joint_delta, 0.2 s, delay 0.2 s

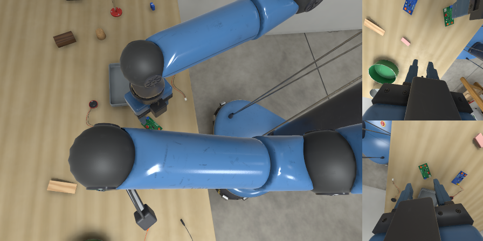R joints -32 35 55 0 -91 -98, 551 78 112, -1 0 -100, 77 64 -1, 56. L joints 3 24 83 0 -107 -71, 576 242 166, 0 0 -100, -93 -37 0, 26. Torso joints 783. Camera 502 280 650, -5 -32 -95, -100 -4 7

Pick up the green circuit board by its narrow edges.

R483517422501565412500 L491501494500505394500
